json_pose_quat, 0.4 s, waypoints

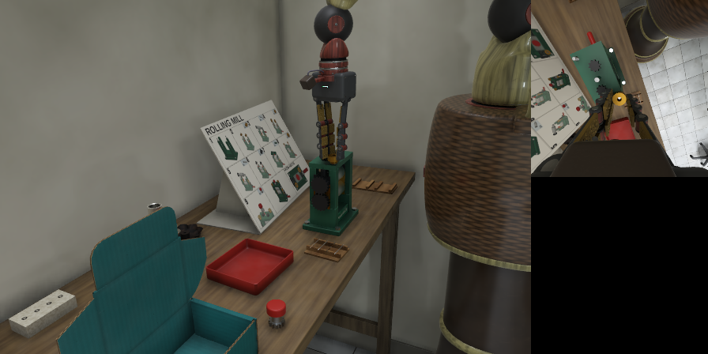R 369 228 211, -1 0 -100, -96 30 1, 26. Camera -4 1128 490, 50 -80 -33, -85 -52 -5
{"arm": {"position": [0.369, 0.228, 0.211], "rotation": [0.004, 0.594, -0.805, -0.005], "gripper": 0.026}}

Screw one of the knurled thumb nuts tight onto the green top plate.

{"arm": {"position": [0.372, 0.227, 0.213], "rotation": [0.002, 0.406, -0.914, -0.001], "gripper": 0.039}}
